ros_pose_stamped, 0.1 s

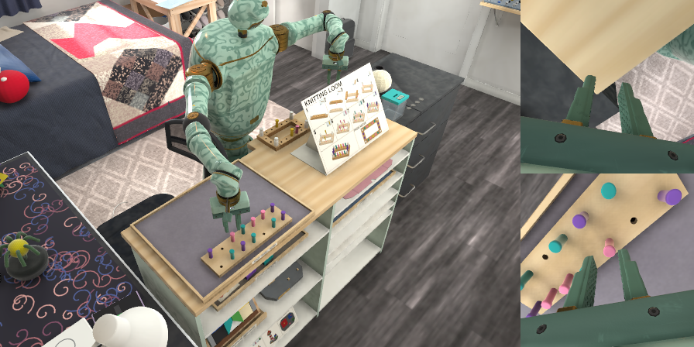R 578 -599 87, 3 -1 -100, -59 -80 -1, 26. L 358 332 101, -1 0 -100, -86 -50 0, 28. Base. Camera 1181 -1167 1050, -48 56 -67, 77 64 -2
right_pose: {position: {x: 0.5778, y: -0.5990, z: 0.0868}, orientation: {x: 0.950, y: -0.313, z: 0.013, w: 0.000}}
right_gripper: {position: 0.0261}
left_pose: {position: {x: 0.3585, y: 0.3317, z: 0.1011}, orientation: {x: 0.867, y: -0.498, z: -0.003, w: 0.000}}
left_gripper: {position: 0.0277}
base: {forward: 0.0000, left: 0.0000, turn_left: 0.000}

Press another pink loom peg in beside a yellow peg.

right_pose: {position: {x: 0.5785, y: -0.5997, z: 0.0856}, orientation: {x: 0.950, y: -0.313, z: 0.015, w: 0.003}}
left_pose: {position: {x: 0.3580, y: 0.3315, z: 0.1013}, orientation: {x: 0.867, y: -0.498, z: -0.003, w: 0.000}}
